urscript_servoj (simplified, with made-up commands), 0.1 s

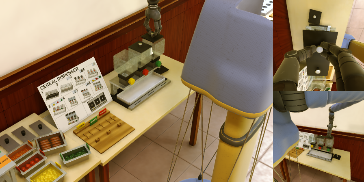R joints 104 50 -121 110 -69 3 -30, 702 -335 393, -1 0 -100, -100 3 1, 11, tips 0 -17 176, 15 16 178, -15 16 178. Torso joints 946. Base. Camera -559 1402 1522, 50 -62 -60, -78 -63 1
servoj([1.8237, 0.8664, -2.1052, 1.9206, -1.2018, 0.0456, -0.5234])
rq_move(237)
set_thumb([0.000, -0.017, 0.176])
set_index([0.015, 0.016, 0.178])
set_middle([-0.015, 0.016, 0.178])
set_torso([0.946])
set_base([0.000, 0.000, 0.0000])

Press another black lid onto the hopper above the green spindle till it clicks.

servoj([1.8213, 0.8667, -2.1047, 1.9210, -1.1998, 0.0420, -0.5231])
rq_move(255)
set_thumb([0.000, 0.001, 0.168])
set_index([0.015, 0.003, 0.172])
set_middle([-0.015, 0.002, 0.172])
